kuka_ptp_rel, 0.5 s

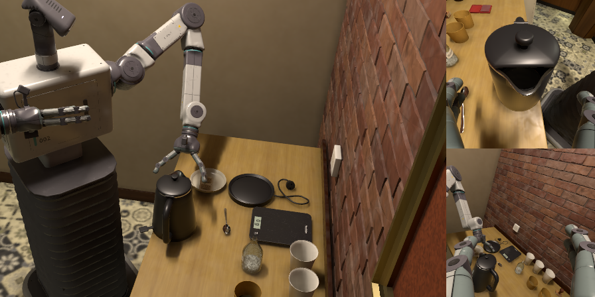R joints 51 36 -12 121 -73 64 -133, 391 -58 603, 15 99 -7, 90 -11 43, 126, tips 0 -75 146, 12 74 147, -12 74 147. L joints 45 119 -94 144 -14 9 155, 320 297 175, 48 -57 -67, -76 -65 0, 126, tips 0 90 136, 12 -88 138, -12 -88 138. Torso joints 298. Camera 1429 -422 1286, -62 51 -60, 60 80 5

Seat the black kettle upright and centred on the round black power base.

R: PTP_REL {A1 -0.01, A2 0.05, A3 0.07, A4 0.16, A5 0.00, A6 -0.03, A7 0.12}
L: PTP_REL {A1 -15.41, A2 -9.65, A3 17.94, A4 -0.81, A5 1.73, A6 -9.73, A7 4.50}
L: SET_thumb({thumb_x 0.0, thumb_y 0.2, thumb_z 0.5})
L: SET_index({index_x 0.0, index_y 0.4, index_z 0.3})
L: SET_middle({middle_x 0.0, middle_y 0.7, middle_z 1.0})
